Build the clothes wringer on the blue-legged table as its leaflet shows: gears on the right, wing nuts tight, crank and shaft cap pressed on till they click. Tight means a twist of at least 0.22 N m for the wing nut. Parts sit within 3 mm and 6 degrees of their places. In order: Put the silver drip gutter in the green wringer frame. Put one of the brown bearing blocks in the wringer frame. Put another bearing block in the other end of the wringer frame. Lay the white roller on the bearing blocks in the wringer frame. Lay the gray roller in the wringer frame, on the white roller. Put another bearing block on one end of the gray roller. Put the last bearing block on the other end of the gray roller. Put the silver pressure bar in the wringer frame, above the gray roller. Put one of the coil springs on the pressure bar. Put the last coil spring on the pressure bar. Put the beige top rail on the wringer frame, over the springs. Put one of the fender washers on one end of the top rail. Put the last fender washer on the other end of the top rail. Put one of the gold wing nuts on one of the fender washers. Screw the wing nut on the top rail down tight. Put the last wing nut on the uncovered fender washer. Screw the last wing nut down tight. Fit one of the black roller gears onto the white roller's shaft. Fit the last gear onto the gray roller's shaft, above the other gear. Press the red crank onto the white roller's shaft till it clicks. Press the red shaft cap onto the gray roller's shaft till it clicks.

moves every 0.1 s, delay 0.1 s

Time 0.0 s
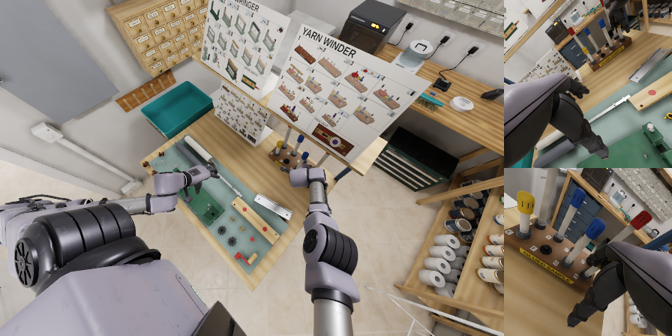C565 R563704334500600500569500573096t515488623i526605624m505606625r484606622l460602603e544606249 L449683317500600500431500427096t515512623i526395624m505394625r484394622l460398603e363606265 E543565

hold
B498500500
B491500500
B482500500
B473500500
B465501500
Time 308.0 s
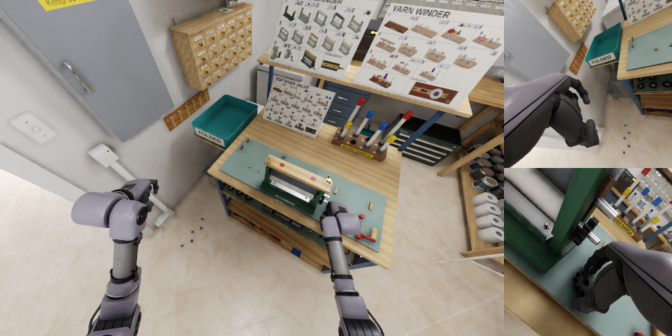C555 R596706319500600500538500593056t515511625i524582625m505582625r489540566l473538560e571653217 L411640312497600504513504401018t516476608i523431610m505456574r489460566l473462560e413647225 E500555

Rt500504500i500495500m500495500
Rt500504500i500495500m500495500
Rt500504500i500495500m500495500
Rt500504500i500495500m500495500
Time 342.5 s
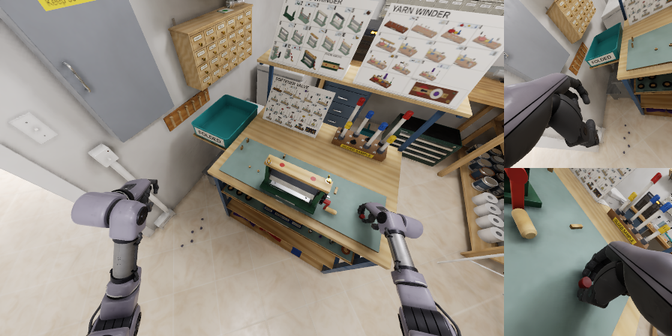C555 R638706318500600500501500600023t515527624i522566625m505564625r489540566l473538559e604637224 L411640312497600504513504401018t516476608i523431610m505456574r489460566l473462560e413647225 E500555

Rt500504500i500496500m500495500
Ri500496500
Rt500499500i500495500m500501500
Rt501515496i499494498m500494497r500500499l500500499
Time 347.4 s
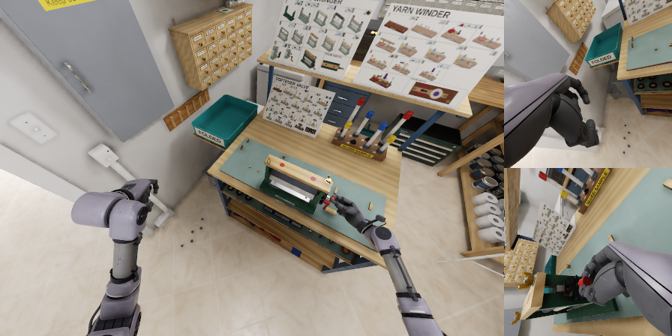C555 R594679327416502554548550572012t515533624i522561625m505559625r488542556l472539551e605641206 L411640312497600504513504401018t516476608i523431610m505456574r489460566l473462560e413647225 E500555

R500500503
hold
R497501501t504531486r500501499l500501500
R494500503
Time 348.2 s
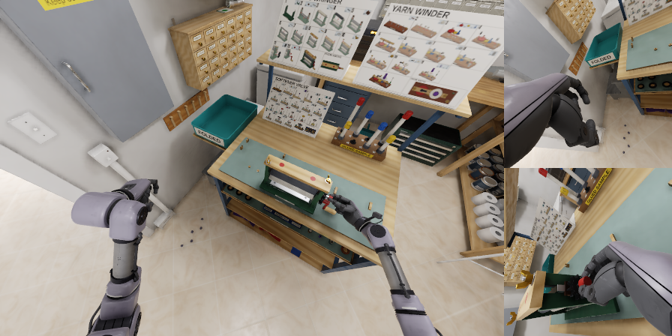C555 R592679329416505553549550572012t515533624i522561625m505559625r488543555l472540551e602642208 L411640311497600504513504401018t516476608i523431610m505456574r489460566l473462560e413647225 E500555

hold
R497500502t504534484i498481492m500482490
Rt503526489i499485494m500485493l500500499
R500500500t503525490m500486493
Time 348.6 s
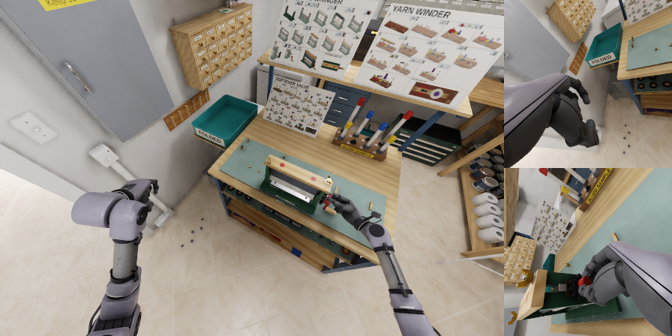C555 R591679330416505553548550572012t516533624i522561625m505559625r488543555l472540551e602643208 L411640312497600504513504401018t516476608i523431610m505456574r489460566l473462560e413647225 E500555

R497500501
R495500503
R494500504
R493500504t502528488m500486492
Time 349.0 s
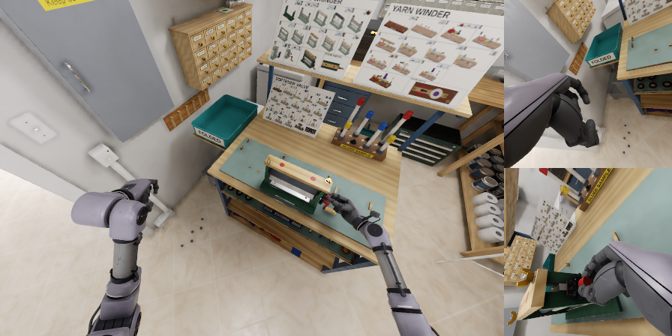C555 R590679330416505553548550572012t516532624i522560625m505558625r488543555l472540550e601643209 L411640311497600504513504401018t516476608i523431610m505456574r489460566l473462560e413647225 E500555

R490500505t503532485i499483492m500484491
R489500506t503535483i498481492m500482491
Rt504537481i498480491m500482490
R490500505t504538480i498481492
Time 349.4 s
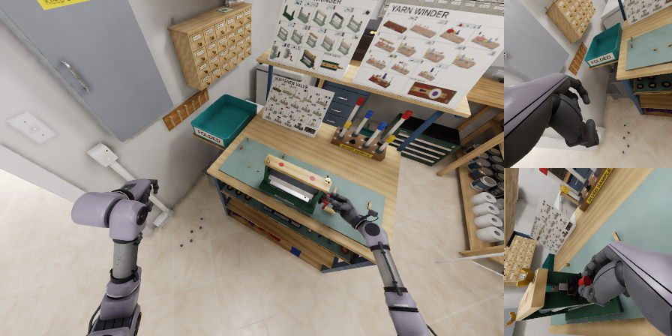C555 R589679331416506554549550572012t516532624i522560624m505558624r488543555l472540550e599644209 L412641311497600504513504401018t516476608i523431610m505456574r489460566l473462560e413647225 E500555

R490500505
hold
R490500505
R494500503
R498500501
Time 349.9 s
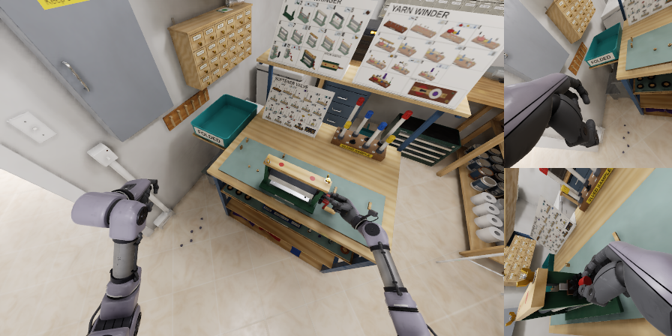C555 R589679331416506554549550572012t516533623i522560624m505558624r488543555l472540550e599644209 L412641311497600504513504401018t516476608i523431610m505456574r489460566l473462560e413647225 E500555

R501500499
R504500497
R504500497
Rt504533484i499482493m500483491
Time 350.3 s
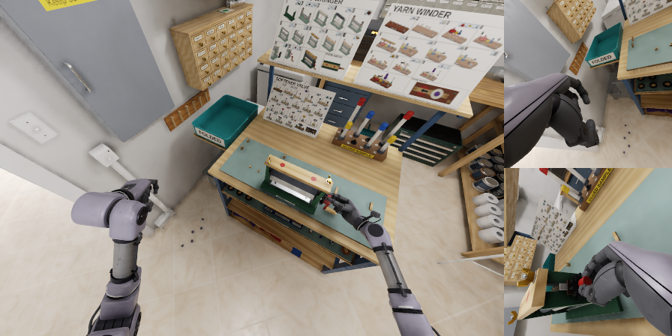C555 R590679330415505553548550572012t516533623i522561625m505559625r488543555l472540550e601643208 L411640312497600504513504401018t516476608i523431610m505456574r489460566l473462560e413647225 E500555

Rt504537481i498480492m500481489
hold
hold
R501500500
R500501501t503528488i499484494m500485492
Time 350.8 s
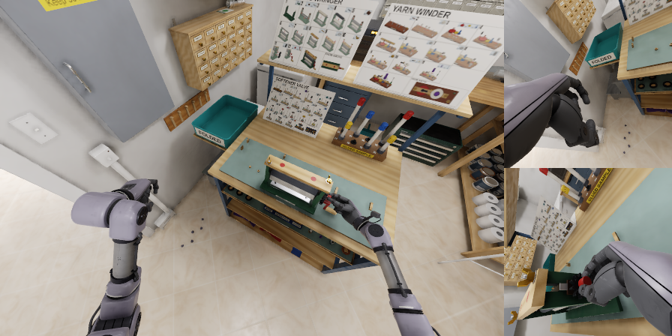C555 R590679330416505553548550572012t516533623i522561625m505559625r488543555l472540550e601643208 L411640312497600504513504401018t516476608i523431610m505456574r489460566l473462560e413647225 E500555

R499500501t501510497i500495498m500495498
Rt499500500i500501500m500501500
Rt499500500
Rt500500499m500501500
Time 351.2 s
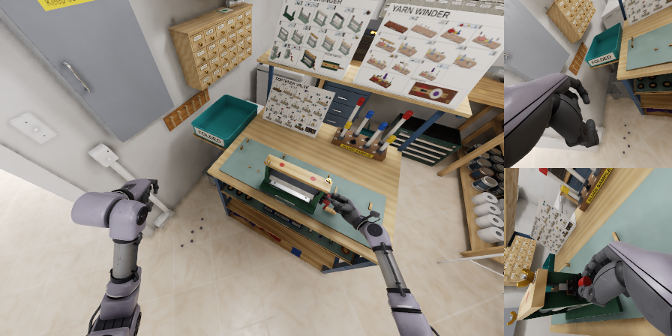C555 R590679330416505553548550572015t516531624i522563625m505560625r488543555l472540550e601643209 L411640312497600504513504401018t516476608i523431610m505456574r489460566l473462560e413647225 E500555

Rt500500499i500501500m500501500
Rt500498500i500503500m500503500
Rt499494500i501507500m500508500r500499503l500499503
Rt499493501i501507500m500509500r500498506l501498505
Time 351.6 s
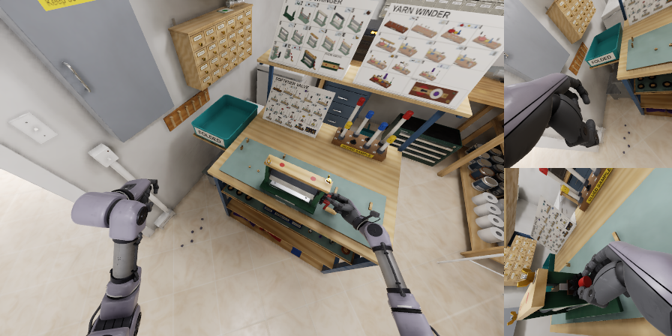C555 R590679330416505553548550572019t516529623i522565625m505563625r488543555l472540550e601643209 L411640312497600504513504401018t516476608i523431610m505456574r489460566l473462560e413647225 E500555

Rt499496501i500504500m500506500r500498508l501498506
R502500498i500501500m500501500r500499506l500499505
R512500492i500499500r500499504l500500504
R523499486500499499500
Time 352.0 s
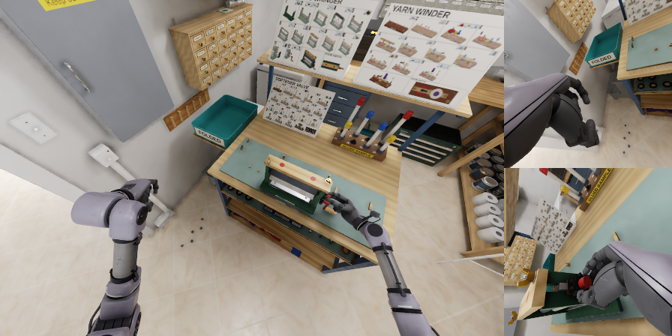C555 R591679330416505553548550572031t515524624i523570625m505570625r489540564l473538557e601643209 L411640312497600504513504401018t516476608i523431610m505456574r489460566l473462560e413647225 E500555

R528495482500498496500r500500502
R524491483499496492500r500500501
R512487488499494488500
R502483493499493484500
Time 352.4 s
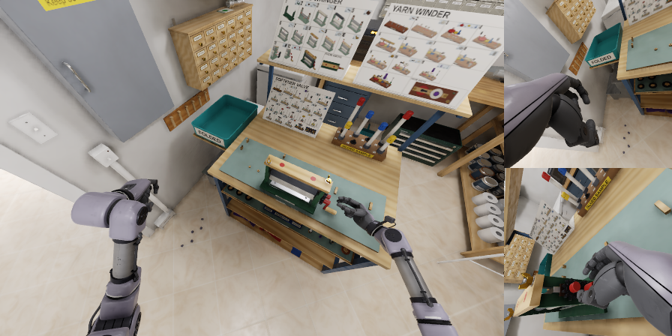C555 R601677323414512550549547573030t515524624i522569625m505569625r489540566l473538559e610637204 L411640312497600504513504401018t516476608i523431610m505456574r489460566l473462560e413647225 E500555

R495482496499492482500
R494483497499492482500
R495482497499492482500
R494483497499492483500
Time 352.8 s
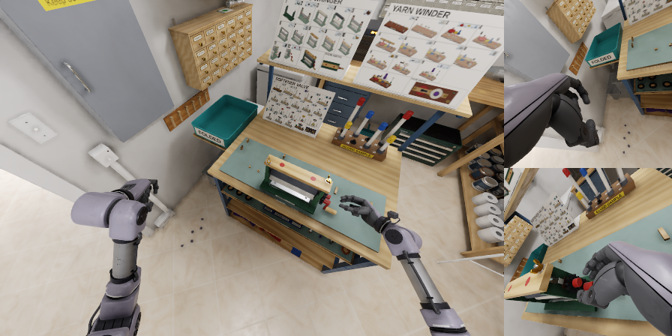C555 R599671321415535540552535578030t515524624i522569625m505569625r489540566l473538559e615633201 L411640312497600504513504401018t516476608i523431610m505456574r489460566l473462560e413647225 E500555

R494484497499492483500
R494483497499492483500
R493482497498492482500
R493483497498491482500
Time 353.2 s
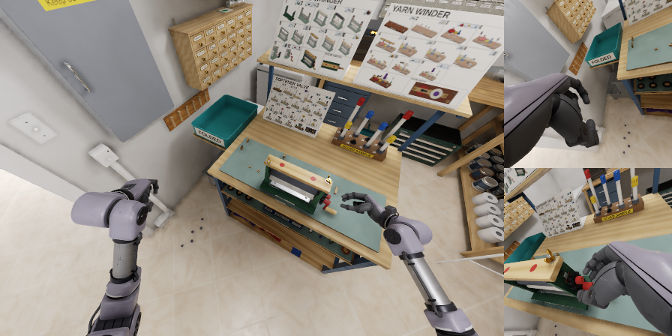C555 R597664319423556530550524583030t515524624i522569625m505569625r489540566l473538559e617631200 L411640312497600504513504401018t516476608i523431610m505456574r489460566l473462560e413647225 E500555

R493483497499491482500
R493483496499492482500
R493483496499492482500
R493484497499492483500
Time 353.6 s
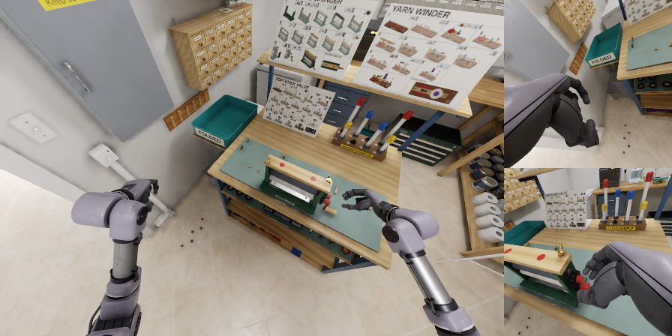C555 R595658317438576520545513589030t515524624i522569625m505569625r489540566l473538559e617631202 L411640312497600504513504401018t516476608i523431610m505456574r489460566l473462560e413647225 E500555

R493484497498491483500
R492484497498492482500
R492484496499492482500
R492485496499492482500
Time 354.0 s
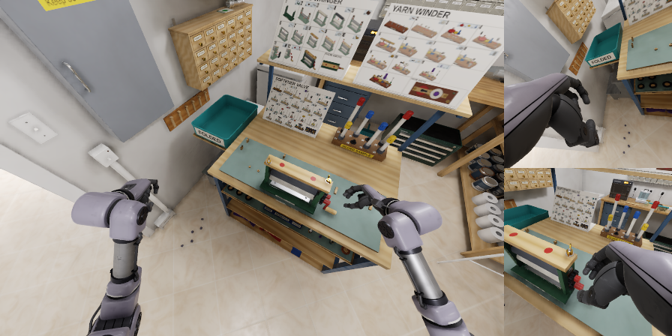C555 R593652315457590512536504593030t515524624i522569625m505569625r489540566l473538559e613634207 L411640312497600504513504401018t516476608i523431610m505456574r489460566l473462560e413647225 E500555

R493485496498491482500
R492485497498492483500
R492485496498492483500
R491485496498492482500
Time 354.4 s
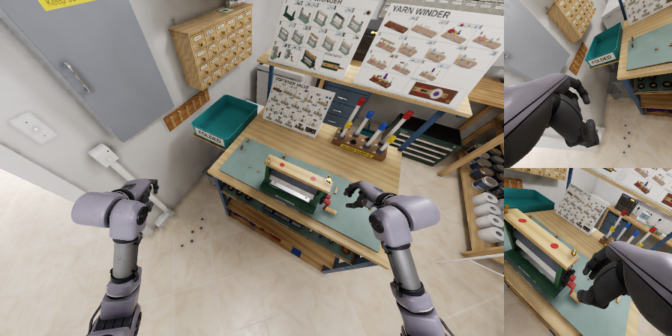C555 R591646313480598507526498597030t515524624i522569625m505569625r489540566l473538559e603640215 L411640312497600504513504401018t516476608i523431610m505456574r489460566l473462560e413647225 E500555

R492486496498492483500
R493489497499493486500
R497494498499496492500
hold
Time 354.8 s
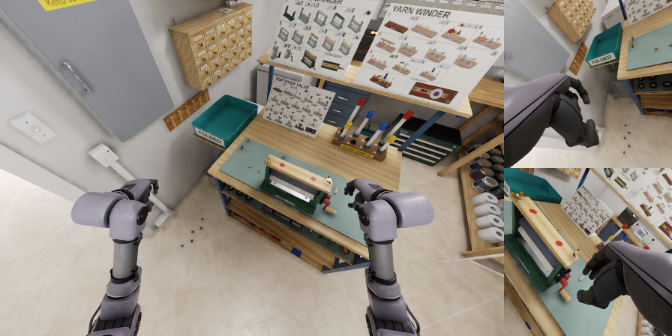C555 R589640311501600505515495599030t515524624i522569625m505569625r489540566l473538559e588646224 L411640312497600504513504401018t516476608i523431610m505456574r489460566l473462560e414647225 E500555

hold
hold
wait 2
R500500501
R500500501500500499500
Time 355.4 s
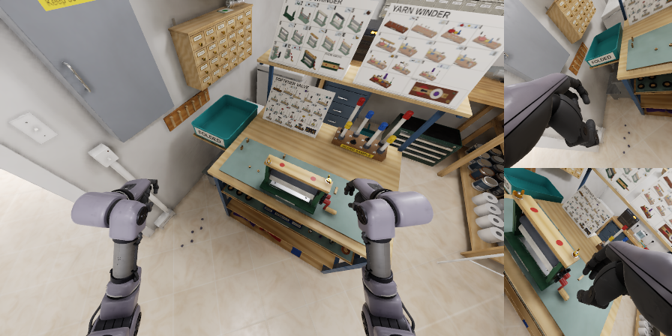C555 R589640311502600504514496599030t515524624i522569625m505569625r489540566l473538559e586647225 L411640312497600504513504401018t516476608i523431610m505456574r489460566l473462560e413647225 E500555

hold
hold
hold
hold
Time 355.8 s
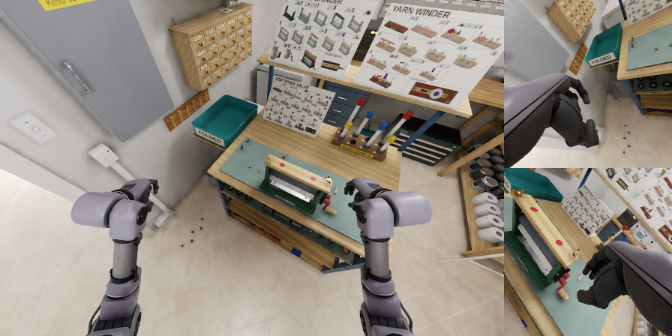C555 R589640312503600504514496599030t515524624i522569625m505569625r489540566l473538559e585647225 L411640312497600504513504401018t516476608i523431610m505456574r489460566l473462560e413647225 E500555

hold
hold
hold
hold
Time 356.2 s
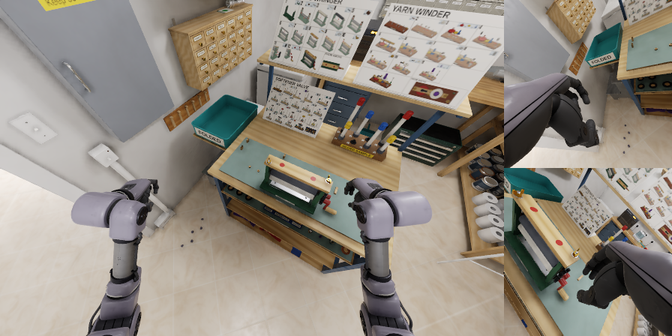C555 R589640312503600504514496599030t515524624i522569625m505569625r489540566l473538559e585647225 L411640312497600504513504401018t516476608i523431610m505456574r489460566l473462560e413647225 E500555

hold
hold
hold
hold
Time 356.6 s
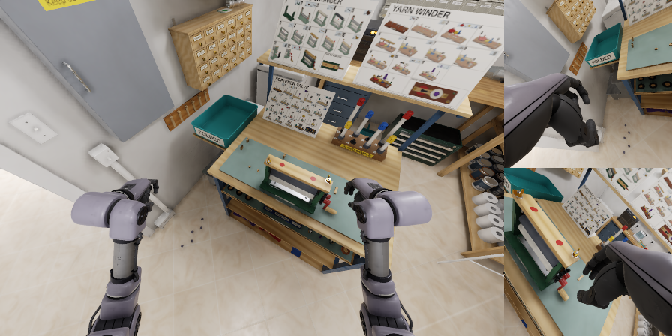C555 R589640312503600504514496599030t515524624i522569625m505569625r489540566l473538559e585647225 L411640312497600504513504401018t516476608i523431610m505456574r489460566l473462560e413647225 E500555

done
